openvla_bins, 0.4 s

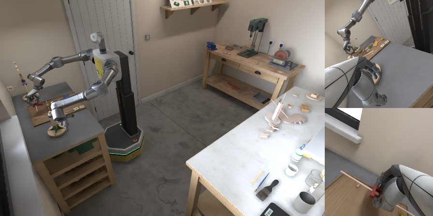R -1246 -41 1883, 7 87 48, -81 33 -48, 29, tips 15 28 134, 26 73 135, 7 73 135, -11 46 60. L -781 155 1574, -1 81 59, 49 52 -70, 54, tips 13 -16 134, 26 -86 135, 7 -86 135, -11 -43 71. Base. Camera 2081, 0 -81 -59

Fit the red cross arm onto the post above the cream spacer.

151 78 68 121 140 140 36 128 128 128 128 128 128 128 128 128 128 128 128 128 128 128 128 128 128 133 128 128 128 128 128 128 128 128 128 128 128 128 128 128 128
